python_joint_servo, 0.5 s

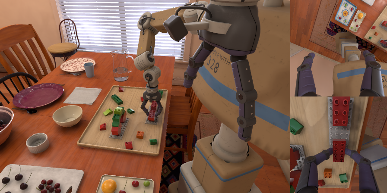R joints 59 71 -112 124 -47 -35 -20, 167 -383 53, 0 0 -100, -87 49 0, 25, tips 0 -20 145, 0 21 146. L joints 167 15 -127 114 -47 62 -82, 279 162 513, 0 0 -100, 0 -100 0, 126, tips 0 75 146, 0 -74 147. Torso joints 575. Base. Camera 468 371 695, -28 -79 -55, -94 34 -1
right.servo_j([1.034, 1.246, -1.963, 2.162, -0.827, -0.611, -0.352])
right.gripper.move(0.025)
right.move_thumb(0.000, -0.020, 0.145)
right.move_index(0.000, 0.021, 0.146)
left.servo_j([2.918, 0.264, -2.219, 1.981, -0.819, 1.091, -1.427])
left.gripper.move(0.126)
left.move_thumb(0.000, 0.075, 0.146)
left.move_index(0.000, -0.074, 0.147)
torso.move(0.575)
base.move(0.000, 0.000, 0.000)

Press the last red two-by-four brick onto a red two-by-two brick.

right.servo_j([0.996, 1.221, -1.969, 2.112, -0.770, -0.614, -0.390])
right.gripper.move(0.010)
right.move_thumb(0.000, 0.005, 0.133)
right.move_index(0.000, -0.017, 0.125)
left.servo_j([2.915, 0.260, -2.221, 1.975, -0.819, 1.092, -1.430])
base.move(0.000, 0.000, 0.001)
